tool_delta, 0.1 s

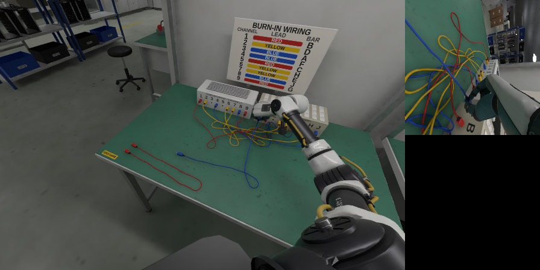R 293 538 634, 23 81 53, -94 5 33, 1, tips 20 36 124, 18 58 125, 7 45 62, -10 43 56, -22 41 51. Base. Head -25 44. Camera 1435, 1 73 69, 100 -2 0

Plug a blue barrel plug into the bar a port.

R499498525501498510499t500521491i502478490m500500500r500500500l501499500 B500500500 E501500
